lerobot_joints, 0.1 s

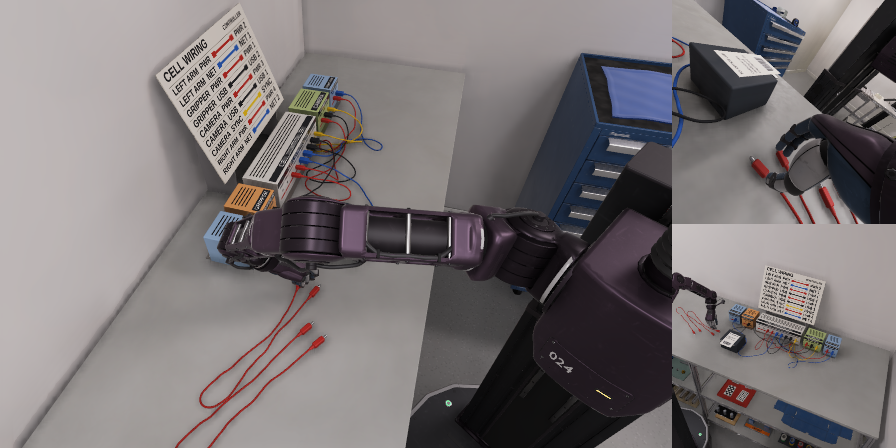R joints 107 36 135 75 17 71 -23, 229 -525 52, -13 -14 -98, -74 67 1, 30, tips 13 18 105, 20 60 106, 6 60 105, -8 34 56, -18 33 50. Torso joints 684. Base. Camera 548 -50 831, -46 -50 -73, -74 68 0
{"j1.pos": 107.3, "j2.pos": 35.6, "j3.pos": 134.5, "j4.pos": 75.1, "j5.pos": 16.8, "j6.pos": 70.7, "j7.pos": -23.0, "grip.pos": 37, "thumb_x.pos": 12.6, "thumb_y.pos": 18.2, "thumb_z.pos": 104.7, "index_x.pos": 19.9, "index_y.pos": 60.4, "index_z.pos": 105.7, "middle_x.pos": 5.8, "middle_y.pos": 60.4, "middle_z.pos": 105.3, "ring_x.pos": -7.9, "ring_y.pos": 34.0, "ring_z.pos": 55.7, "little_x.pos": -18.3, "little_y.pos": 33.1, "little_z.pos": 50.0, "t1.pos": 683.8, "forward.pos": 0.0, "left.pos": 0.0, "turn_left.pos": 0.0}

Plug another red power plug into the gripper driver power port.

{"j1.pos": 103.9, "j2.pos": 37.8, "j3.pos": 136.5, "j4.pos": 72.3, "j5.pos": 17.7, "j6.pos": 69.9, "j7.pos": -22.9, "grip.pos": 36, "thumb_x.pos": 12.7, "thumb_y.pos": 18.1, "thumb_z.pos": 104.7, "index_x.pos": 19.9, "index_y.pos": 60.5, "index_z.pos": 105.7, "middle_x.pos": 5.8, "middle_y.pos": 60.4, "middle_z.pos": 105.2, "ring_x.pos": -7.9, "ring_y.pos": 34.0, "ring_z.pos": 55.4, "little_x.pos": -18.2, "little_y.pos": 33.1, "little_z.pos": 50.0, "t1.pos": 683.8, "forward.pos": -0.1, "left.pos": -0.1, "turn_left.pos": 0.0}
